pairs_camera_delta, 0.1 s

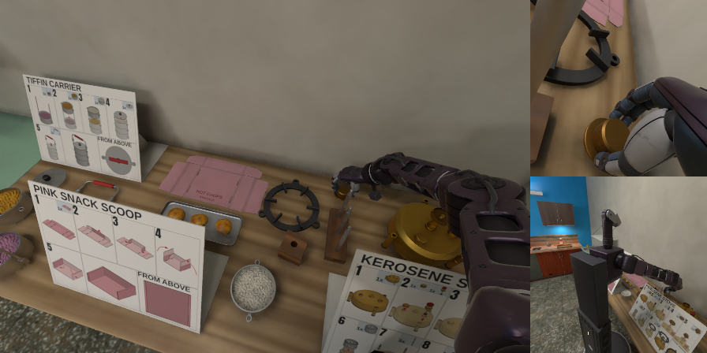R 251 47 794, 0 62 78, -77 -50 40, 35, tips 13 16 105, 20 63 105, 5 63 105, -8 34 55, -17 33 50. Base. Camera 692, 0 -62 -78

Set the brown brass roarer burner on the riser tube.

position x=+0 y=+0 z=+0 grip=-19 thumb thumb_x=+1 thumb_y=+13 thumb_z=-3 index index_x=-1 index_y=-5 index_z=-1 middle middle_x=+0 middle_y=-4 middle_z=-2 ring ring_x=+0 ring_y=+0 ring_z=-1 little little_x=+0 little_y=+0 little_z=-2 | base forward=+0 left=+0 turn_left=+0.0
